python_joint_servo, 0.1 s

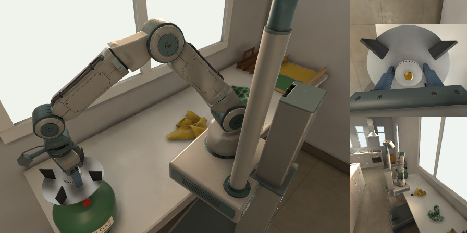R joints -57 34 8 88 -6 58 -21, 315 500 1050, 1 0 -100, 100 -4 1, 64. Torso joints 582. Base. Camera -226 645 1650, 51 -60 -62, -77 -64 -1
arm.servo_j([-1.000, 0.594, 0.146, 1.539, -0.101, 1.008, -0.358])
arm.gripper.move(0.064)
torso.move(0.582)
base.move(0.000, 0.000, 0.000)

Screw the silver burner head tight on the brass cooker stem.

arm.servo_j([-0.955, 0.596, 0.208, 1.541, -0.139, 1.010, -0.707])
